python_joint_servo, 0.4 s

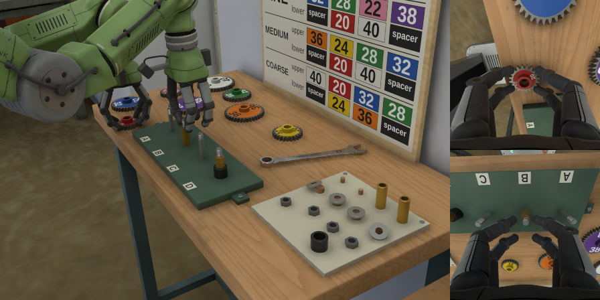R joints -25 -15 51 75 125 140 60, 434 -37 68, 3 1 -100, 0 100 1, 25, tips 19 -20 147, 18 20 147, -18 20 146, -18 -20 147. L joints -7 -38 52 89 134 128 -47, 355 163 14, 0 0 -100, 99 -14 0, 33, tips 19 23 145, 18 -26 145, -18 -25 145, -18 23 145. Torso joints 788. Base. Camera 92 -864 466, 39 79 -47, 88 -47 -7
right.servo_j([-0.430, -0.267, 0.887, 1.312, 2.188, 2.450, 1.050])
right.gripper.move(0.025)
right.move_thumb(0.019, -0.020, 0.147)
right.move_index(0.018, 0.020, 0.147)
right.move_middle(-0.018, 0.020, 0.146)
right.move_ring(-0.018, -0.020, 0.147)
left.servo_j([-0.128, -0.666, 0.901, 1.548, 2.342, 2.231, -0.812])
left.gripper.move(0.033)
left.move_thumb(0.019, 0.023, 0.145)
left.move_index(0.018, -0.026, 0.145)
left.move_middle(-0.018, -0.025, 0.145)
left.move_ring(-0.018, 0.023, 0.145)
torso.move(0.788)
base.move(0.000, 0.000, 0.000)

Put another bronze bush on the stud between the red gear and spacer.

right.servo_j([-0.424, -0.273, 0.923, 1.300, 2.161, 2.487, 1.016])
right.gripper.move(0.027)
right.move_thumb(0.019, -0.021, 0.147)
right.move_middle(-0.018, 0.021, 0.146)
right.move_ring(-0.018, -0.021, 0.147)
left.servo_j([-0.127, -0.667, 0.900, 1.549, 2.343, 2.229, -0.813])
left.gripper.move(0.017)
left.move_thumb(0.019, -0.003, 0.134)
left.move_index(0.018, 0.012, 0.127)
left.move_middle(-0.018, 0.010, 0.129)
left.move_ring(-0.018, -0.011, 0.128)
